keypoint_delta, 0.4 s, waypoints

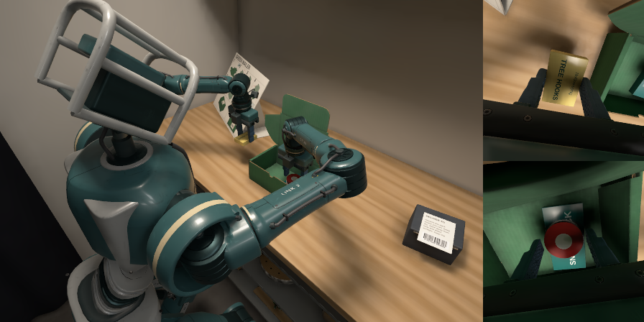R 167 640 747, 8 99 7, 67 0 -74, 63. L -1 562 901, 7 99 8, 68 1 -74, 49. Base. Camera 687, -2 60 80, 100 3 0

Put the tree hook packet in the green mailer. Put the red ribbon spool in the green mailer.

R500485500497500504504500496 L500500500497500503503500497 B500500500
